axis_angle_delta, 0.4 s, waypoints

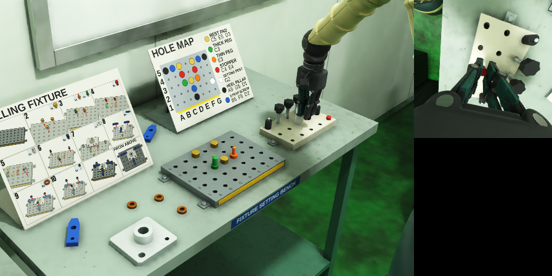R 506 -651 93, 0 0 -100, 91 -41 0, 12. Camera 290 883 913, 29 -80 -53, -93 -36 3

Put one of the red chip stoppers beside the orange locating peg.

position: 9.5 11.4 0.3; rotation: 0.65 -0.75 0.05 0.3; gripper: 0.0
